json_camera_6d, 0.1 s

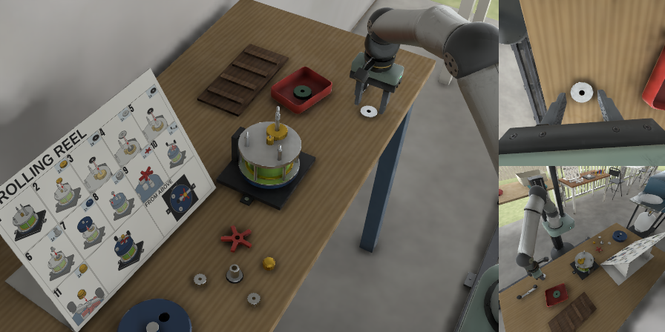R 291 -150 1535, -1 68 73, -86 -38 34, 52. Camera 1056, 1 -68 -74
{"arm": {"position": [0.291, -0.150, 1.535], "rotation": [-0.504, 0.632, -0.589, -0.864, -0.375, 0.337], "gripper": 0.052}}

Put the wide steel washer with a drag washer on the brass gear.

{"arm": {"position": [0.291, -0.146, 1.538], "rotation": [-0.504, 0.632, -0.589, -0.864, -0.374, 0.338], "gripper": 0.052}}
